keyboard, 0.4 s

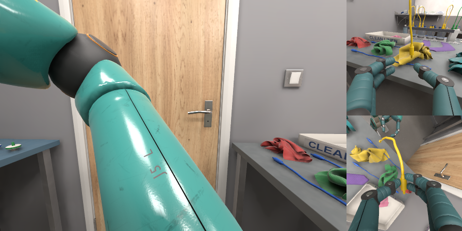R 453 -171 201, -37 91 20, -65 -40 65, 7, tips 0 -15 144, 12 8 146, -12 11 145. L 265 162 74, 95 16 27, 28 0 -96, 39, tips 0 29 146, 12 -27 146, -12 -28 147. Base. Camera 240, 0 14 99, 100 0 0

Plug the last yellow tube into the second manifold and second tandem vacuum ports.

R> r1 x7 L> d1 f1 s1 x1
